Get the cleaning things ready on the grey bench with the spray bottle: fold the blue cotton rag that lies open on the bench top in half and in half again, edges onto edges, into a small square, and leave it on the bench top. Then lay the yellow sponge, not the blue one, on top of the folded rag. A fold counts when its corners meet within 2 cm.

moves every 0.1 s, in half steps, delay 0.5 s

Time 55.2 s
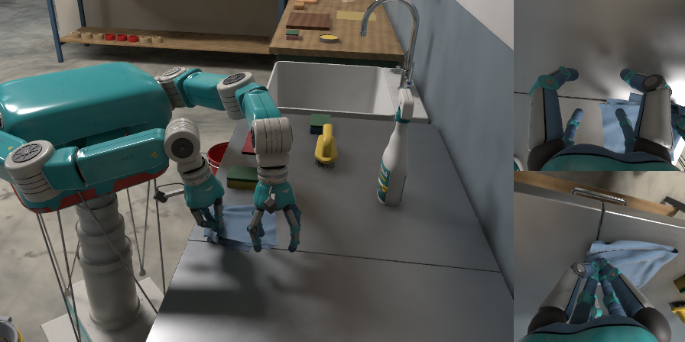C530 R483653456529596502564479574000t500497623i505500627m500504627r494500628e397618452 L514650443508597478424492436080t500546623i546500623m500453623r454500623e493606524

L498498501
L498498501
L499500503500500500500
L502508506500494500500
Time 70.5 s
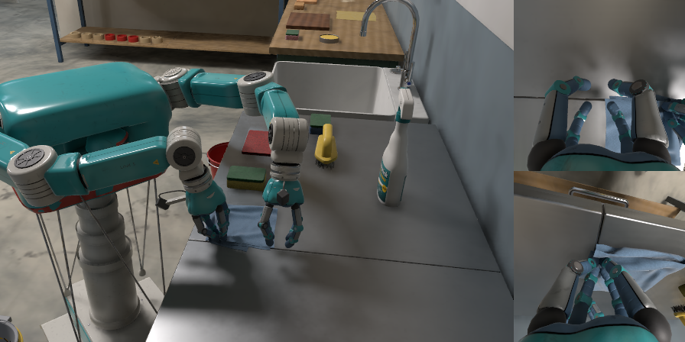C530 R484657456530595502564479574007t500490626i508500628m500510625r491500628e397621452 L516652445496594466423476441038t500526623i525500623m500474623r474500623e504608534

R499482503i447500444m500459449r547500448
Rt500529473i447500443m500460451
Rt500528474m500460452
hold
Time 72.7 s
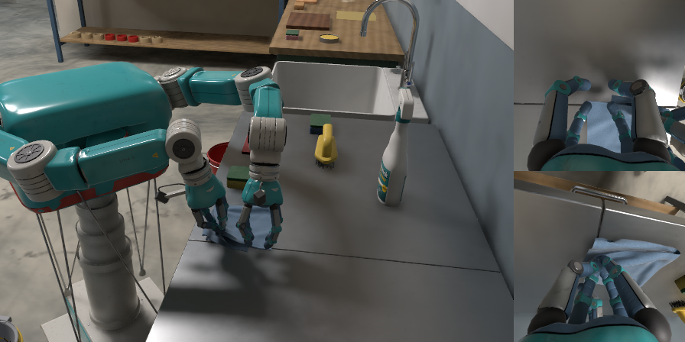C530 R484653456529596502564479574000t500497621i509500628m500506624r496500626e397619453 L506652444496594466422476442038t500526623i525500623m500474623r474500623e503605533

L497514507
R498498501501500497500 L498506504
R500498500
L501502502500500500500r499500501
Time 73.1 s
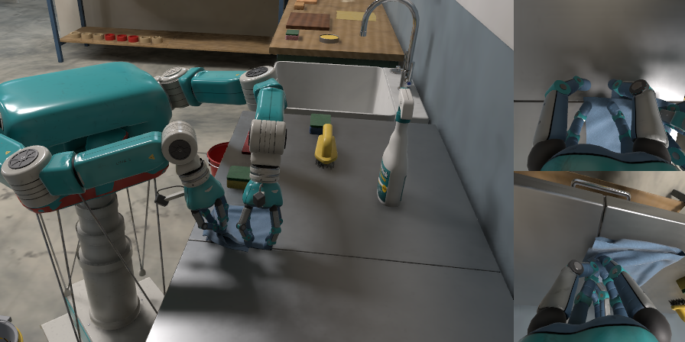C530 R485654455536593500562476575000t500497621i509500628m500506624r496500626e395621450 L506656447495594466421476443038t500526623i525500623m500474623r474500623e506606537

Lm500498501
hold
hold
L499504503t500495500i496500500m500503501r504500501
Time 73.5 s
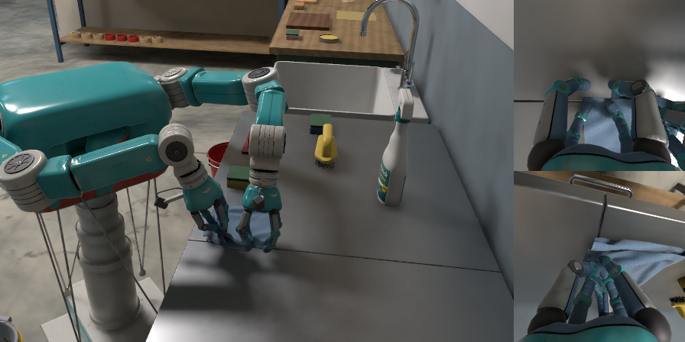C530 R485654455539592499562474574000t500497621i509500628m500506624r496500626e394622448 L506658448495594466421476443037t500526623i525500623m500476622r475500622e507607538

R501498502499500498500 L498504504
L497506507t500495500m500503501
R500498500 Lt500495499i496500500m500504500r504500500
L499506506t500495500i496500501m500504501r504500501
R501498502501500497500 L497504507t500495500i496500501m500503501r504500501
R501498502 L497504507t500496500i495500500m500503501r504500501
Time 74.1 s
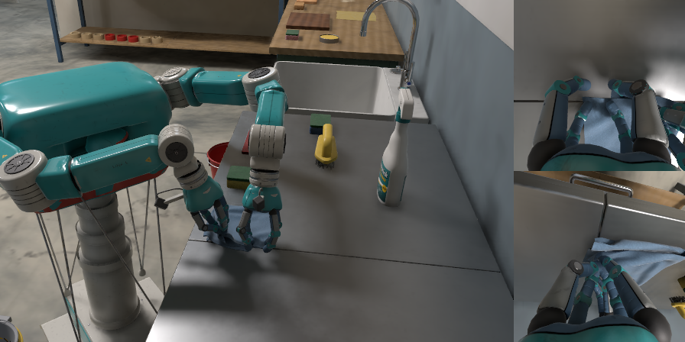C530 R485654455539592500562474574000t500497621i509500628m500506624r496500626e394622448 L506658448495594466421476444035t500525623i525500623m500476622r476500623e507607538

L499504506t500495500i494500500m500503501r504500501
R502496499 L499504506t500495500i494500499m500504500r505500500
R503496501499500498500 L499506506t500495500i494500500m500504501r505500500
L499506506t500495500i494500500m500504500r505500500
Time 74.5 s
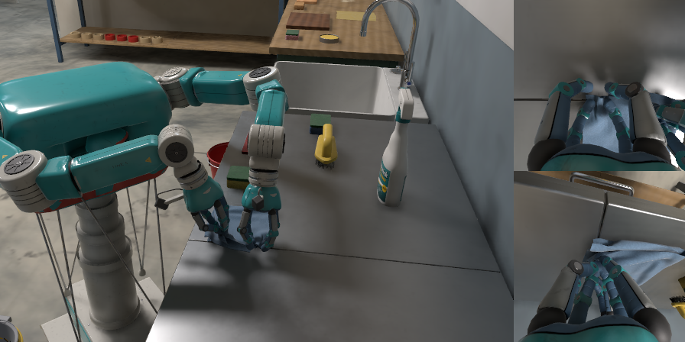C530 R485655455540592499562474574000t500497620i509500628m500506624r496500626e394622448 L505658449495594466421476443022t500518623i520500623m500483622r483500623e508607539

R500498500 L497504507t500495500i495500500m500504501r505500500
R500498500499500498500 L497506507t500495500i494500500m500505500r505500500
R500498500501500497500 Lt500495500i494500500m500505500r506500500
R500498500 L499508506t500494499i494500499m500501499r502500499
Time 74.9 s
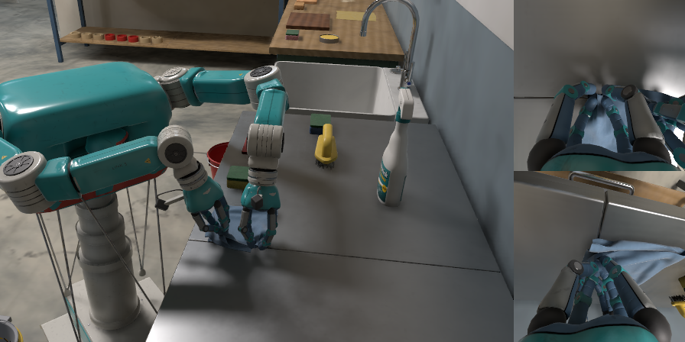C530 R486655455541591500561473574000t500497620i509500628m500506624r496500626e393623448 L505659450495594466421475444012t500513623i515500624m500487623r488500623e509607540

R500498500 Lt500493499i491500501
Lt500492499i491500500
L499508503t500494498i490500499m500503499r504500498
L499500503t500486491i478500486m500518490r519500489
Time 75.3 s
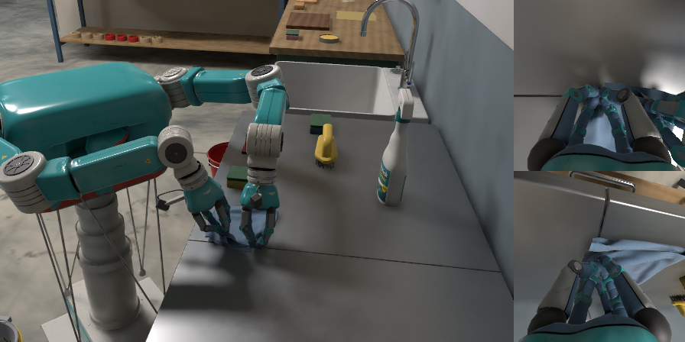C530 R486655455542591499561473574000t500497620i509500628m500506624r496500626e393623448 L504659451495594465421475444004t500508624i509500624m500490624r491500624e509606541

L499492503t500474479i459500467m500534474r535500472
R500492500 L498482501t500466467i450500443m500543454r544500452
R498484501 L498470501r544500452
R498478504 L498464501i451500444
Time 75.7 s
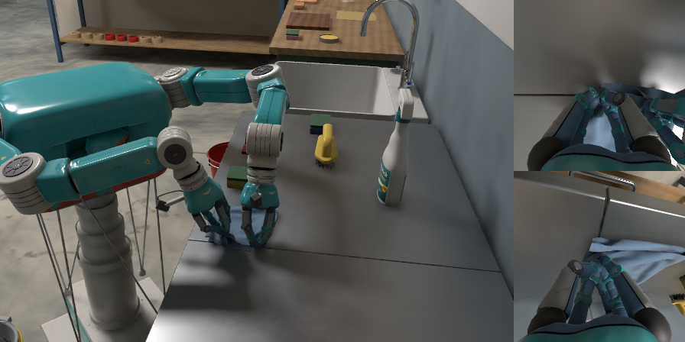C530 R486655455543590500561472574000t500497620i509500628m500506624r496500626e393623448 L504659451495594465421475444002t500505625i507500628m500490624r491500624e509606541

R498476501 L497466502t500468469
R500476500 L498470501t500469470
R499476503 L500472500
R499484503 L498482501
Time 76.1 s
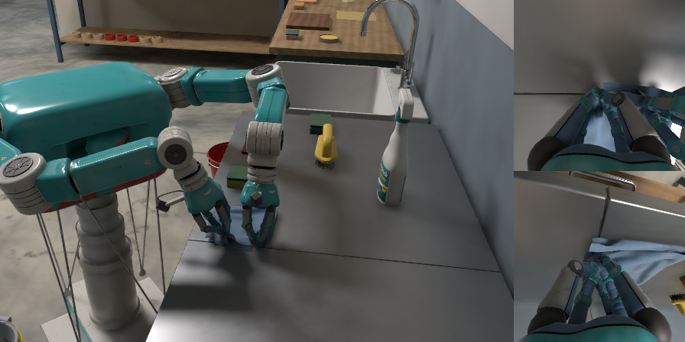C530 R486655455542591500561472574000t500497620i509500628m500506624r496500626e393623448 L504658451495594466421476443000t500503624i505500627m500491623r492500624e509606541

hold
R498498501
hold
hold
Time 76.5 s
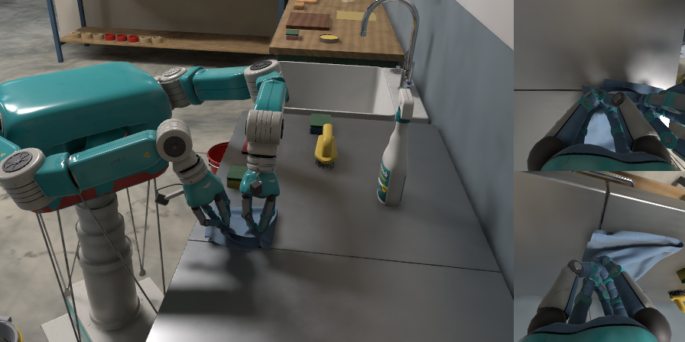C530 R486650455543591500561472574000t500497620i510500628m500506624r496500626e394621448 L504651451495594466421476443000t500502623i505500627m500493623r493500624e508603541

hold
R503508501499500496500 L503508501
R506518501500500493500 L506518501
R506522501500500493500 L507526500
R503518501498500494500 L507526500
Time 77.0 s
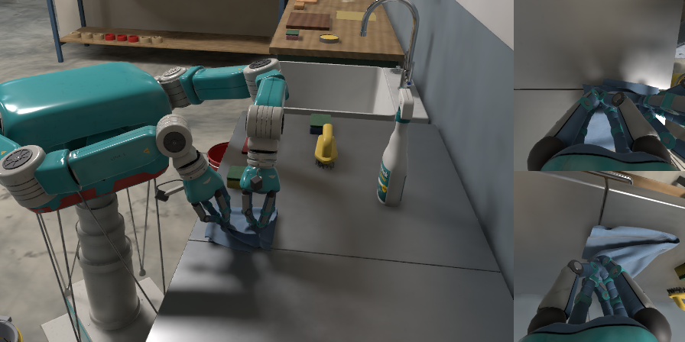C530 R486648455543590500561472574000t500497620i510500628m500506624r496500626e394620449 L504649451495594466421476443000t500502623i505500627m500493623r493500624e508602541

R503512501499500496500 L506524501
R503508501499500496500 L501520502
R501506502 L498512501
L498506501
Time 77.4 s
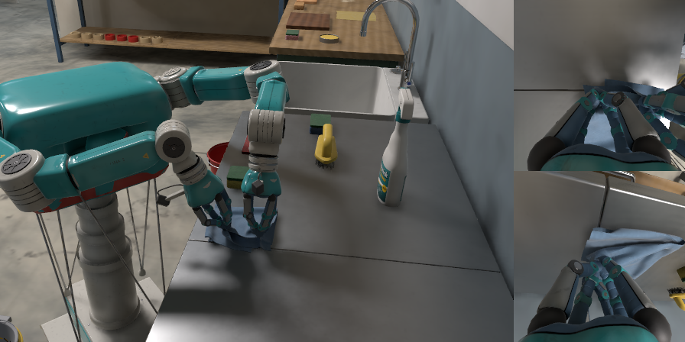C530 R487651455545589500560470574000t500497620i510500628m500506624r496500626e393622448 L505652451495594466421476443000t500502623i505500627m500493623r493500624e508603541

R498498501
hold
hold
L500496500t500473475i455500453m500537462r540500459
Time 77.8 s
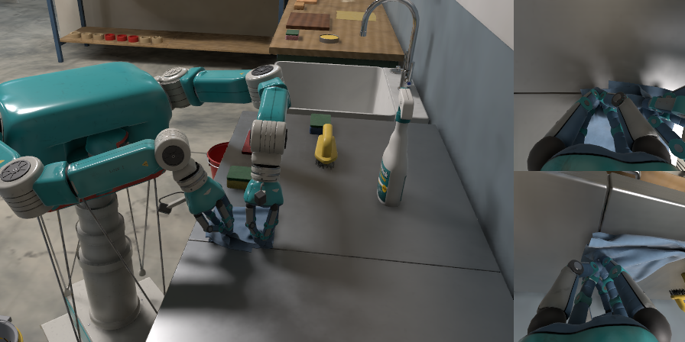C530 R488655455549587499559468574000t500497620i509500628m500506624r496500626e392625447 L506657451495594466421476443000t500502623i505500627m500493623r493500624e509606541

L501496497t500493491i475500478m500517485r519500483
L499496496t500519500i501500492m500485498r489500497
L498496497t500534502i532500497m500470501r470500500
R497496502 L499494498t500532502i537500496m500465501r465500500
R494496502 L499494498t500523501i532500501m500474502r473500502
R494498502501500497500 L499496498t500509499i516500500m500486500r485500500
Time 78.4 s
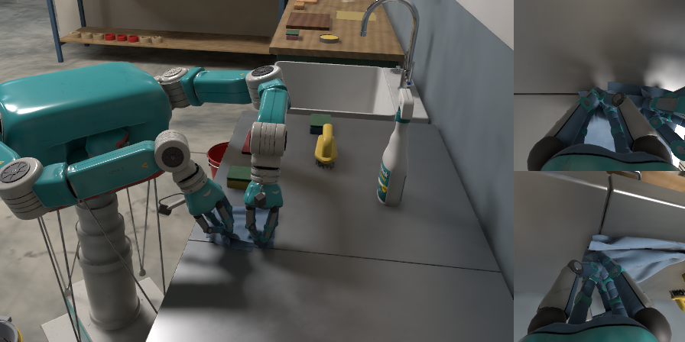C530 R488655455549587499559468574000t500497620i509500628m500506624r496500626e392625446 L506658451495594466421476443000t500502623i505500627m500493623r493500624e509607541

R495498503 L499500496m500492500r492500500
R495498503 L499500496r494500500
R494498502499500498500 L499498498
L499496498m500497501
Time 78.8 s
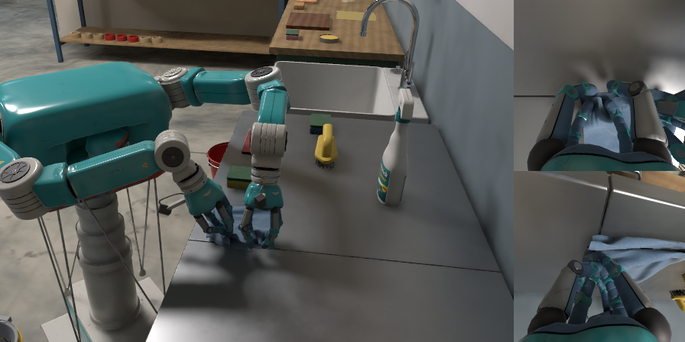C530 R488655455549587499559468574000t500497620i510500628m500506624r496500626e392625446 L506658450495594466421476443043t500529624i522500623m500473623r474500623e509607540

R496498501 L496492498r497500501
R494496502499500498500e493494493 L496490498m500499501
R494496502501500497500 L498488497m500502500r500500501
R494496502 L497486495m500504500r503500500
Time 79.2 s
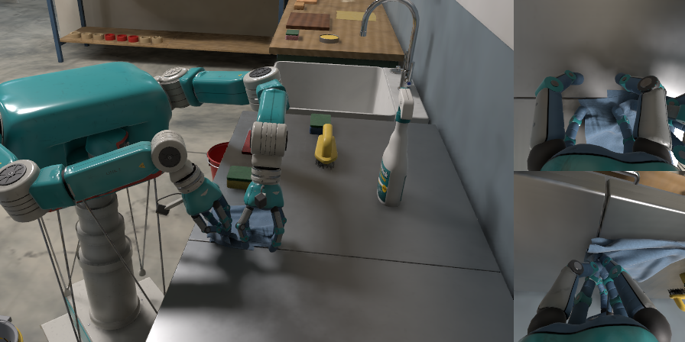C530 R487655455550587500558467574000t500497620i510500628m500506624r496500626e391626445 L507657449495594466421476443064t500538623i538500623m500461622r461500622e508607539

R495498503 L496484493r504500500
R497496502499500498500 L494484494
L494484494
R498498501 L494486494
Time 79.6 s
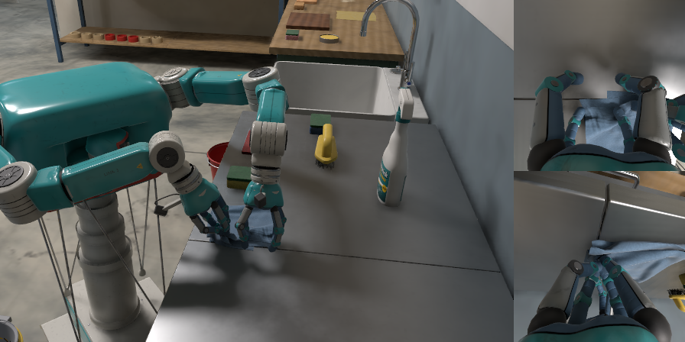C530 R486655455551586499558467574000t500497620i509500628m500506624r496500626e389626444 L506656448495594466421476443067t500538623i538500623m500458623r458500623e507607538

L495486496r501500500
L495488496
L495488496
hold
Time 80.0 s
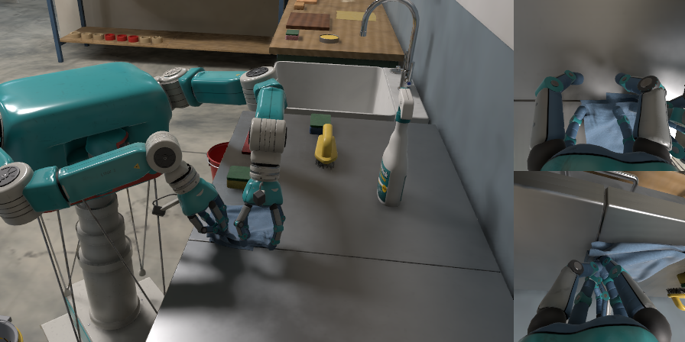C530 R485655455552586499557466574000t500497620i509500628m500506624r496500626e388626443 L506654446495594466421476443063t500538623i538500623m500461623r461500623e506606537

hold
hold
R498496501499500498500 L503506508500498500500
R499496503499500496500 L507516514500494500500
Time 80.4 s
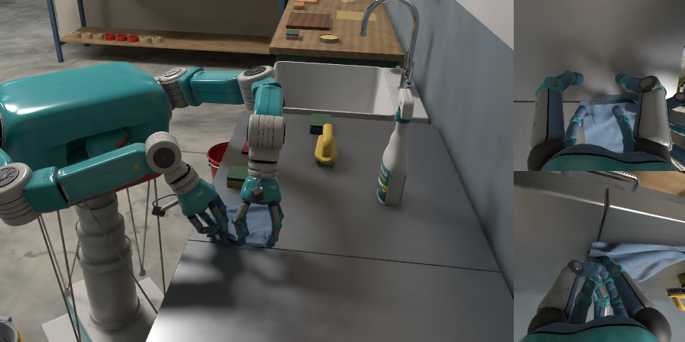C530 R485655455552586499557466574000t500497620i510500628m500506624r496500626e388626443 L505651445495594466421476443063t500538623i538500623m500462623r462500623e504605535

R501496502500500493500 L508524516
R501494502500500493500 L503526512
R498496501500500493500 L500522507
L499514506
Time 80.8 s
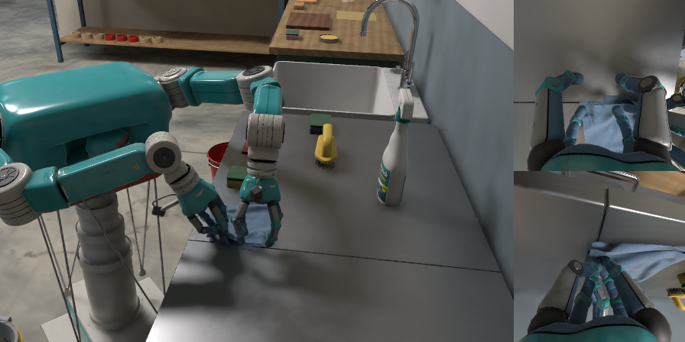C530 R485655455552586499557466574000t500497620i509500628m500506624r496500626e388626443 L504651445495594466421476443063t500538623i538500623m500462623r462500623e504605535

R498496501501500497500
R501496502 L499506503500498500500
hold
Lr498500501
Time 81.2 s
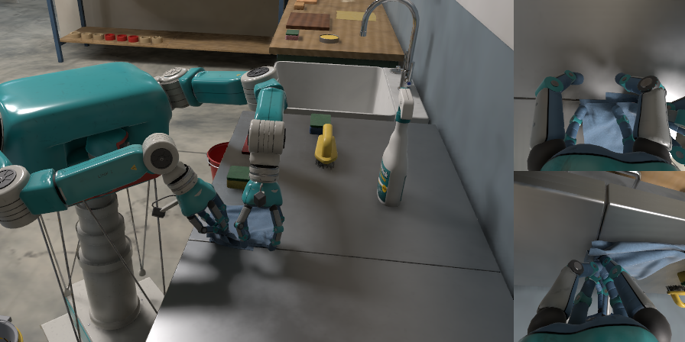C530 R485655455555584499556464574000t500497620i510500628m500506624r496500626e387627442 L506655447496594466423476441063t500538623i538500623m500462623r462500623e507607538

hold
Lm500498501r497500501
L501504502
L501498502m500497501
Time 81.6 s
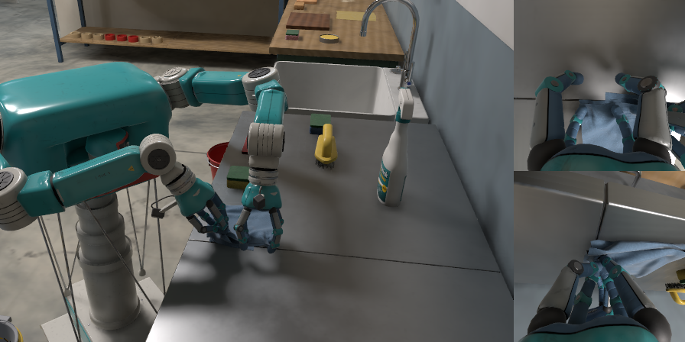C530 R485654456557582500555462574000t500497620i510500628m500506624r496500626e386628441 L506657448496594466423475441061t500538623i538500623m500463623r464500623e507607538

L500490500r496500501
R498496501 L500482500
R496496501 L498476501
R493494500 L499476503m500501500r501500500
R491496501 L499482503
R491496501
R491496501 L498496501
